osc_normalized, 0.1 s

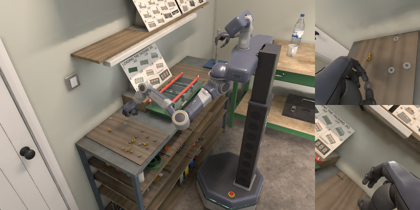R 331 -428 309, 47 12 -88, 85 23 48, 30, tips 15 24 125, 24 69 125, 6 69 125, -10 40 66, -21 40 59. L 565 453 105, 0 1 -100, -75 -66 -1, 8, tips 18 -30 107, 19 -62 108, 6 -43 65, -10 -41 58, -22 -41 52. Base. Camera -314 1350 1038, 49 -66 -57, -83 -55 -7

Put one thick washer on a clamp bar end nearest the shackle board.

[0.000, 0.000, 0.000, 0.000, 0.000, 0.000, 0.37, 0.000, 0.000, 0.000, 0.000, 0.000, 0.000, 0.000, 0.000, 0.000, 0.000, 0.000, 0.000, 0.000, 0.000, 0.000, -0.017, -0.089, 0.107, -0.005, -0.001, -0.042, 1.00, 0.000, 0.000, 0.000, 0.000, 0.000, 0.000, 0.000, 0.000, 0.000, 0.000, 0.000, 0.000, 0.000, 0.000, 0.000, 0.000, 0.000, 0.000]
